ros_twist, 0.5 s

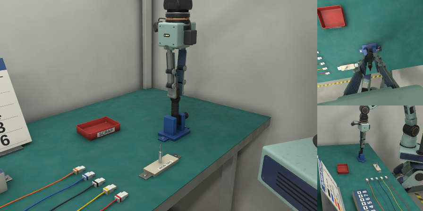R 406 217 141, 0 -1 -100, 55 -84 1, 25. Camera -281 518 361, 88 -32 -34, -34 -94 1

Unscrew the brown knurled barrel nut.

twist: {linear: {x: 0.000, y: 0.000, z: -0.001}, angular: {x: 0.00, y: 0.00, z: 0.10}}
gripper: {position: 0.000}
